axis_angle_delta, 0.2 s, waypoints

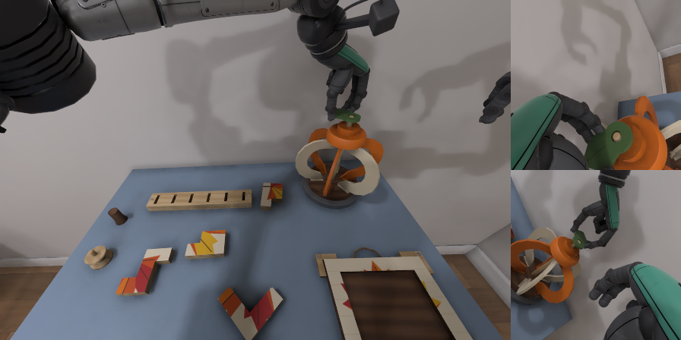R 474 -271 276, 33 0 -94, 67 71 23, 55, tips 15 11 124, 23 82 125, 6 81 126, -10 40 66, -21 39 60. L 614 -76 224, 1 -1 -100, -66 75 -1, 32, tips 16 -23 124, 24 -70 125, 6 -71 125, -11 -43 56, -22 -42 51. Base. Head 12 28. Camera 200 19 412, 72 18 -67, 20 -98 -5

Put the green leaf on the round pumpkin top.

right position: 0.0 0.0 0.0; gripper: 5.5; thumb: 0.0 0.0 0.0; index: 0.0 0.0 0.0; middle: 0.0 0.0 0.0; ring: 0.0 0.0 -0.1; little: 0.0 0.0 0.0
left position: 0.0 0.0 -0.3; gripper: 1.7; thumb: 0.0 -1.6 -0.4; index: -0.1 0.7 -0.2; middle: 0.0 0.7 -0.3; ring: 0.0 0.0 0.0; little: 0.0 0.0 0.0
base: 0.0 0.0 0.0
